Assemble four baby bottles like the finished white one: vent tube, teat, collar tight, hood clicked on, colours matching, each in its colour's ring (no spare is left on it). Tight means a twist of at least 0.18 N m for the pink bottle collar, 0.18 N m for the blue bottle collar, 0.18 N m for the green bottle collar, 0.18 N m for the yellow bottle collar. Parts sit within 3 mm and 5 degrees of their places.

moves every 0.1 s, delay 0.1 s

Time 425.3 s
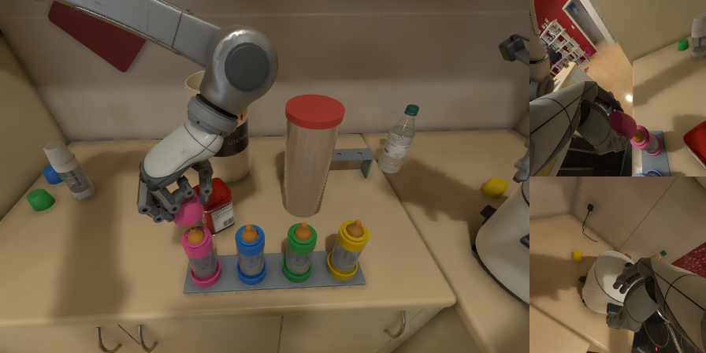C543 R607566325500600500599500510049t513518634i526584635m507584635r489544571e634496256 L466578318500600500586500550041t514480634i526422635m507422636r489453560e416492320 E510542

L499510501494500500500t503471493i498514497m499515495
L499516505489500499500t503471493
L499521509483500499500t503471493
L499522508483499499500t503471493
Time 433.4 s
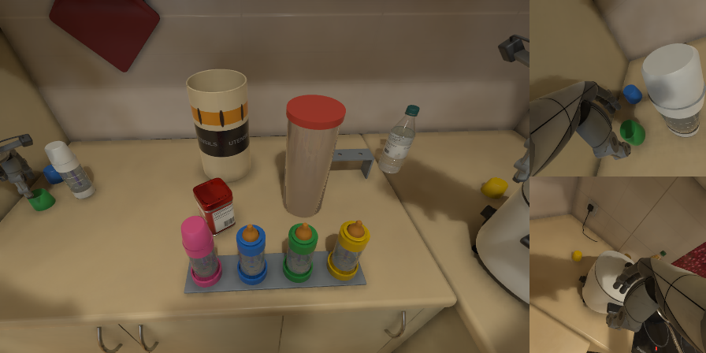C543 R607566325500600500599500510049t513518634i526584635m507584635r489544571e634497257 L343619370500600500565500424067t512491634i526408635m507408635r489456571e356524276 E510542

L502519500
L502517499
L502515498t500497500i500502500m500502500
L501510498t501494500i500505500m500505500
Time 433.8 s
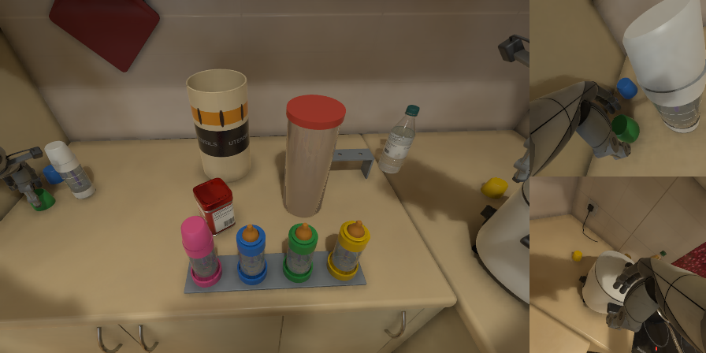C543 R607566325500600500599500510049t513518634i526584635m507584635r489544571e634497256 L344628370500600500565500424067t512491634i526408635m507408635r489456571e357526281 E510542

L500506499i500505500
L501502499t501495500i500505500m500505500
Lt501496500i500505500m500505500
Lt501496500i500505500m500505500
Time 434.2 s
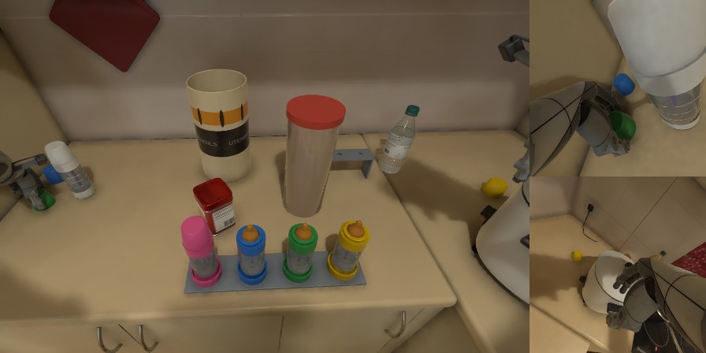C543 R607566325500600500599500510049t513518634i526584635m507584635r489544571e634497257 L344631370500600500565500424055t513485634i526414635m507413635r489456571e357527282 E510542

Lt501496500i500505500m500505500
Li500505500m500505500
Lt501497501i500505500m500505500
Lt500501500i500505500m500501500
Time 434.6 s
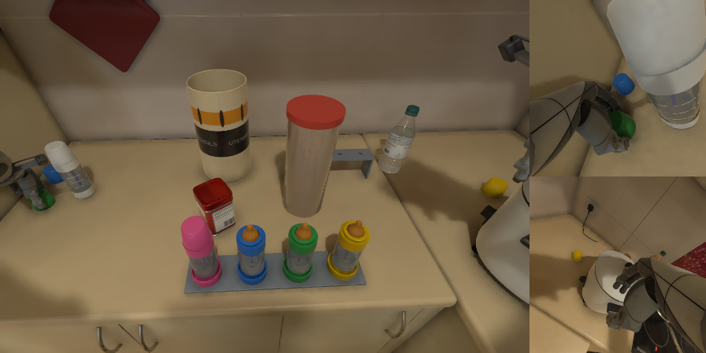C543 R607566325500600500599500510049t513518634i526584635m507584635r489544571e634497257 L344631370500600500565500424046t513481634i526420635m507419636r489456571e357527282 E510542

Li500501500m500501500
Lt501491499i500503500m500504499r500500499
Lt502482497i499506498m500508497r500500497
Lt502476496i499510498m500511497
